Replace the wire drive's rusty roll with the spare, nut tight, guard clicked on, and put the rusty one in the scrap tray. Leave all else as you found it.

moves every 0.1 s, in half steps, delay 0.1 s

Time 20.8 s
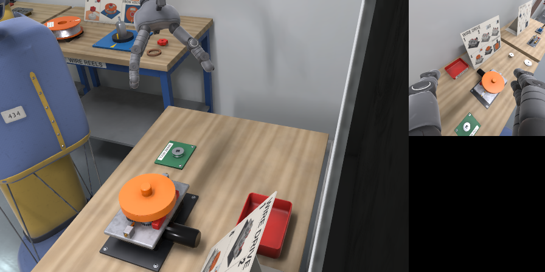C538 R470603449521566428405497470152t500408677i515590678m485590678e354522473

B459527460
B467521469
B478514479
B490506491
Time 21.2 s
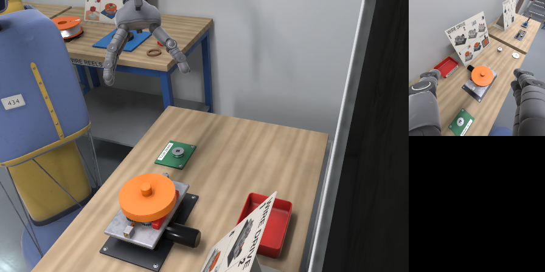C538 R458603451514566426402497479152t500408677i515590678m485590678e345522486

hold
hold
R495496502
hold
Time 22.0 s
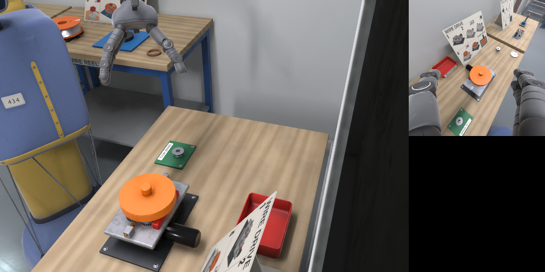C538 R457604451513566426402497479152t500408677i515590678m485590678e344522487

R498510487496482501500t500512500i500488500m500488500e465482503
R494518475495470502500i500489500m500489500e450480472
R493528464492460504500t500510499i500490499m500490499
R496538456492452504500t500507499i500490499m500490499e440498397
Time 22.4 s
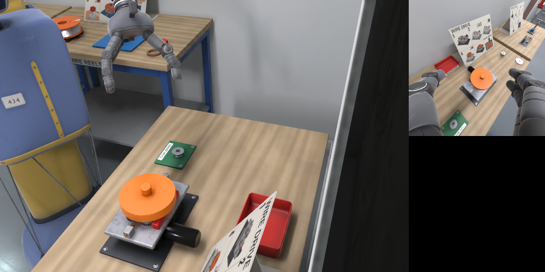C538 R457608446527563427408493460134t500421677i515577678m485577678e335518482

R497542454492450504500t500506500i500489500m500489500e437510375
R495546452490448503500t500506500i500488500m500488500e435516374
R497550454490448503500t500507500i500488500m500488500e434522378
R497554453492448504500t500508500i500488500m500488500e433532374
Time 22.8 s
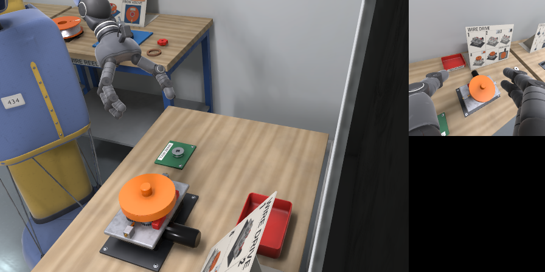C538 R457618435550560437429486430110t500430677i515562678m485562678e321521458

R497564448492448504500t500508500i500488500m500488500e434546365
R497574446491450501500t500508500i500488500m500488500e439560363
R499582447491454501500t500509500i500488500m500488500e444574362
R500582449493458502500t500510500i500488500m500488500e449580371
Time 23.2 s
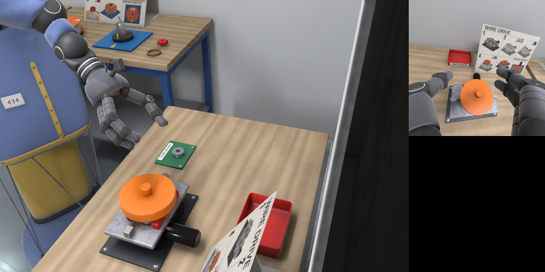C538 R457634423568558454458479412086t500440677i515548678m485548678e309532431

R500574456495462502500t500510500i500488500m500488500e452578386
R498554468496472501500t500510500i500495500m500495500
R498536480497480501500t500512500i500495500m500495500
R500514494t500512500i500496500m500496500
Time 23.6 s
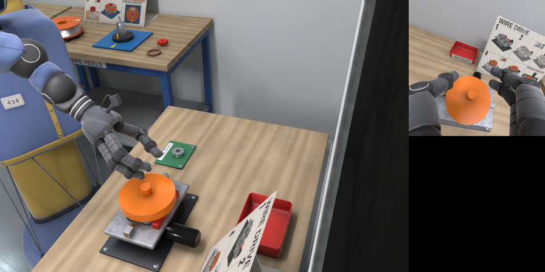C538 R457646416575558467478475406063t500453677i515538678m485538678e302544414

Rt500507500i500499500m500499500
Rt500509498i500490498m500490498
R501500503t500503500i500499500m500499500
Rt500510498i500493499m500493499
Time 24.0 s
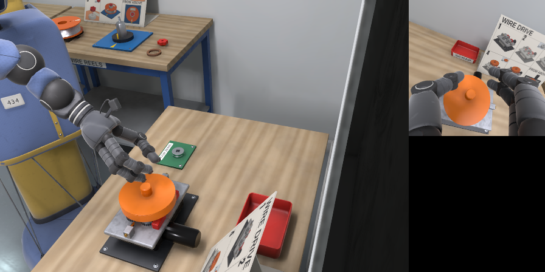C538 R457647415575558468479475405046t500463676i515531677m485531677e301545413

Rt500501501i500503501m500503501
hold
hold
hold
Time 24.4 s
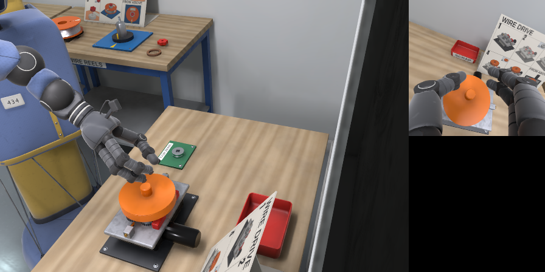C538 R457647415575558468479475405047t500465677i515534678m485534678e301545413

Rt500499500
R501496504
R500496506
R500496506
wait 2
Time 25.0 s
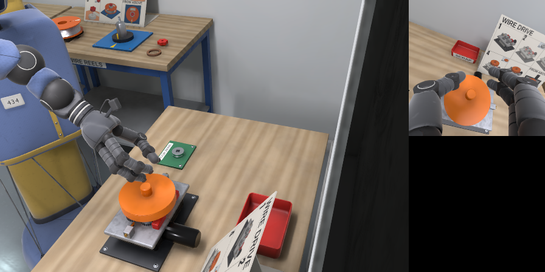C538 R457647416575558468479475405047t500464677i515534678m485534678e301545413

R494514504
R488536504
R484556503500498500500e507528475
R484566503e512532472
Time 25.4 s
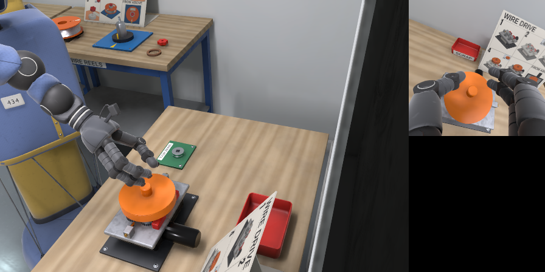C538 R455654416575558469480475405048t500464677i515534678m485534678e302548411

R490556503e513532475
R496540505e513526479
R499518504498500499500e508516488
Re503508492
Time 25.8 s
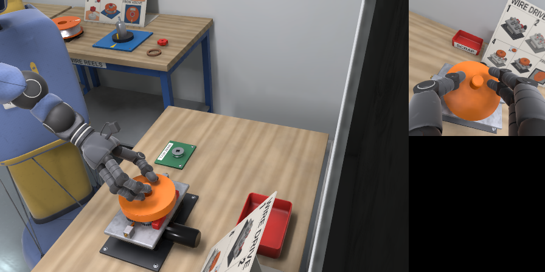C538 R454664416576557469480475405048t500464677i515534678m485534678e305552407

hold
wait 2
R501498503t500508500i500491500m500491500
Rt500512500i500488500m500488500
Rt500512500i500488500m500488500
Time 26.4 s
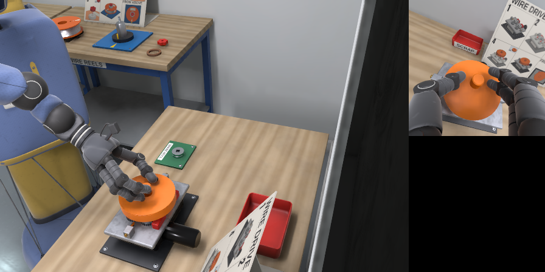C538 R454664416576557469480475405039t500468677i515530678m485530678e305552407

Rt500501500i500499500m500499500
Rt500509496i500493497m500492497
Rt500522490i500483493m500481493
Rt500535482i500472488m500471487
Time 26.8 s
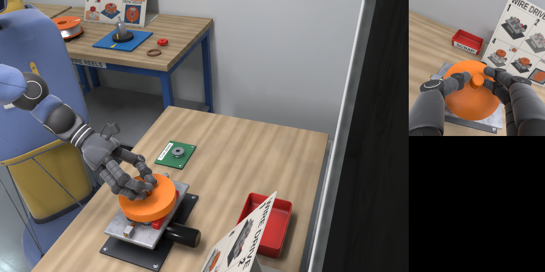C538 R454664416576557469480475405020t500479675i515520677m485523678e305552407

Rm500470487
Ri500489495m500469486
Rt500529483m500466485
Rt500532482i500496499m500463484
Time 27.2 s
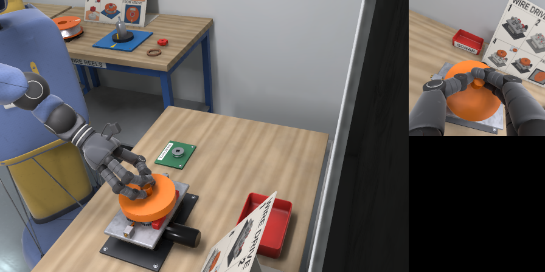C538 R454664416576557469480474405004t500483673i515496667m485524678e305552407

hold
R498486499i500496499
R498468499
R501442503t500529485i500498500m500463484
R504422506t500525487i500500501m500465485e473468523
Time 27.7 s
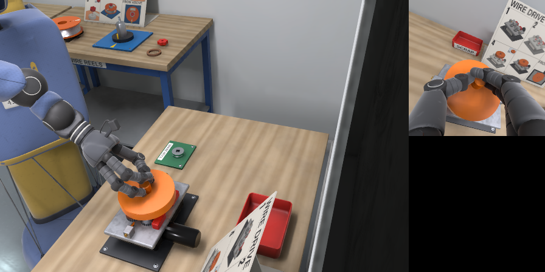C538 R454658416576557469480475405001t500487673i515496668m485525679e302550409

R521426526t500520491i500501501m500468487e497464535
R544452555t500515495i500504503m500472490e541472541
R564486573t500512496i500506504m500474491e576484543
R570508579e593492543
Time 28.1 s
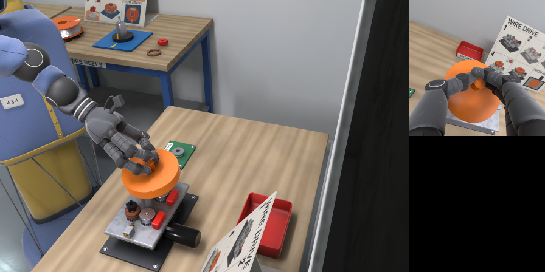C538 R462648426576557469480475405004t500486674i515499670m485526679e310543418

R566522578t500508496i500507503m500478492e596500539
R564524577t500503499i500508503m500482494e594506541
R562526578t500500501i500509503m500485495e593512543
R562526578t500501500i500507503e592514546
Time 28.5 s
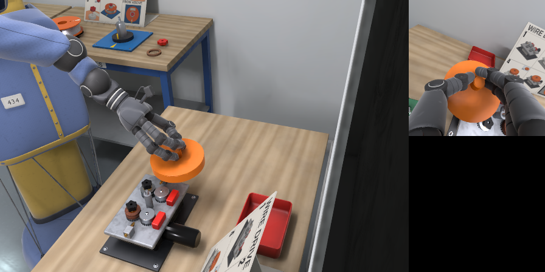C538 R477654442576558469480475405011t500482676i515508674m485523679e331543428

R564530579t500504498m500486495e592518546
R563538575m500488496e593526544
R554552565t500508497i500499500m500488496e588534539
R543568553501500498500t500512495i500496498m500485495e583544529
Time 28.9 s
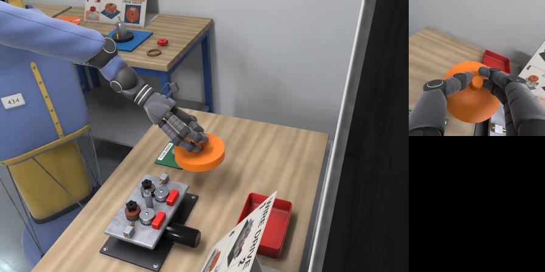C538 R490663457575558469480475405014t500480676i515512676m485522678e350548438

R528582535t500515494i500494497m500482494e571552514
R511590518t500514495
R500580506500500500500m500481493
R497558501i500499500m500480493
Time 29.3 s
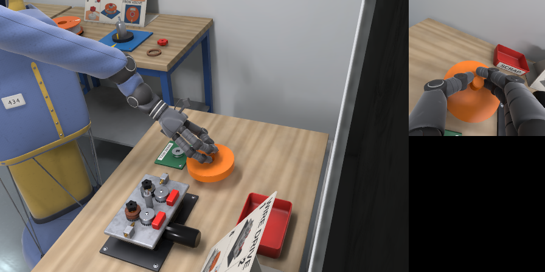C538 R495682462576558469480476405010t500483675i515507673m485523679e363558440

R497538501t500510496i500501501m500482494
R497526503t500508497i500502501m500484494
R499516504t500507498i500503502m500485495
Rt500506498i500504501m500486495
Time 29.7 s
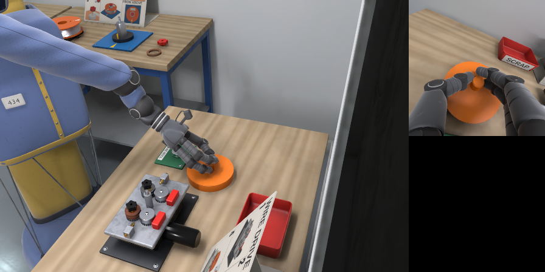C538 R494688462576557469479475405011t500482676i515508674m485523679e366562439

Rt500505498i500503501
Rm500486496
Rt500506498m500484495
Rt500509497i500498499m500482494
Rt500510497i500497499m500481494
R499504502t500510496
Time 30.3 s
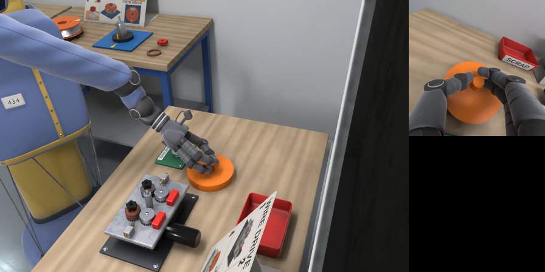C538 R494688462576557469480475405011t500483676i515509675m485523679e366562439

hold
Rt500505498i500501500m500490497
Rt500499500m500499500
Rt500498500i500503500m500501500
Rt500497500i500504500m500503500
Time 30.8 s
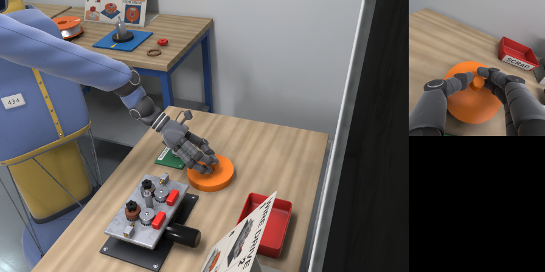C538 R494689461576557469480475405014t500481676i515509674m485525679e367562439

Rt500497500i500505501m500504500
Rt500492501i500512502m500507500
Rt500490500i500515502m500505499
Rt500492500i500513502m500502499
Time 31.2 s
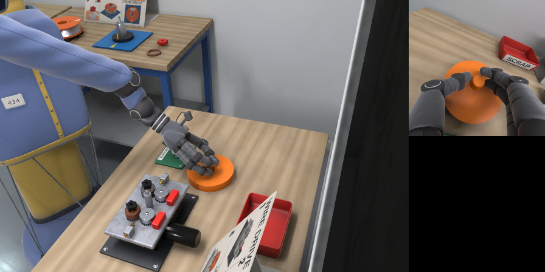C538 R494689461576557469480475405029t500474676i515521676m485530679e367562439

Rt500493501i500509502
Rt500494501
hold
Rt500495501
R501492503t500495501i500501500
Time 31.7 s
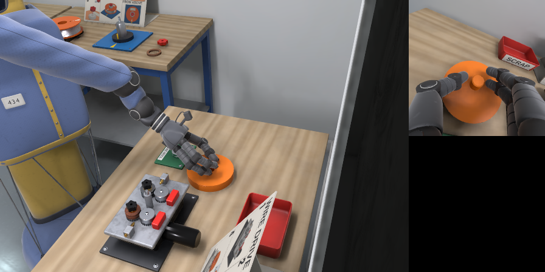C538 R494688461576557469479476405038t500469676i515529678m485531678e366562439

R501474503t500495502
R494448498503506499500t500499501e480472508
R485424488509518499500t500502500e471458511
R475422474518534502500t500503499e471460511
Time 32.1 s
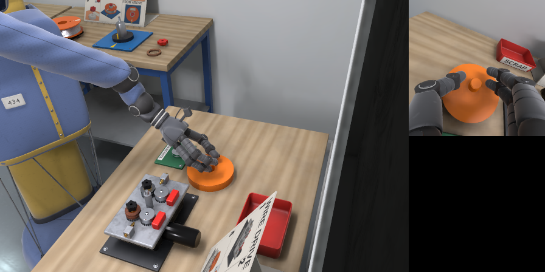C538 R493681461575558467476478406042t500465677i515530678m485531678e362556440

R465440460527550501500
R457458452532560500500
R456466449534562501500t500501500
R456472451534562501500
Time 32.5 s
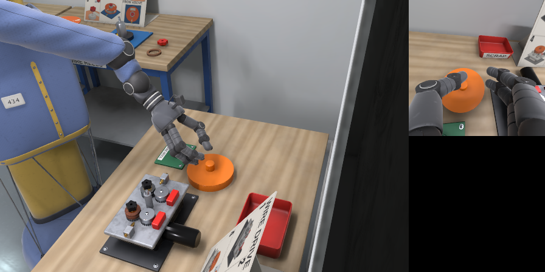C538 R485669451561566456443497418040t500468676i515530678m485530678e357552440

R454474448533564503500e494500494
R454474448533564503500e492502491
R456472449533564503500
R456474449534564501500e489508477
